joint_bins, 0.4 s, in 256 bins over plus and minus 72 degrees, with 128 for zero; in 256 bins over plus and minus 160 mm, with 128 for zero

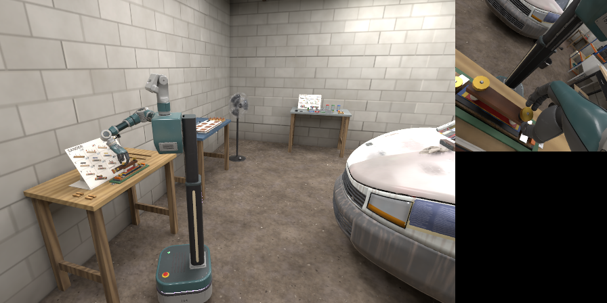R joints 90 58 -110 99 121 -88 -121, 399 -228 113, 0 2 -100, -91 41 1, 30, tips 15 25 124, 23 70 125, 6 69 125, -10 40 66, -22 40 59. Torso joints 781. Base. Camera -141 1486 768, -12 -94 -33, -99 12 0

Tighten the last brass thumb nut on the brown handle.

129 123 126 128 123 122 115 78 128 128 128 128 128 128 128 128 128 128 128 128 128 128 128 129 128 128 128
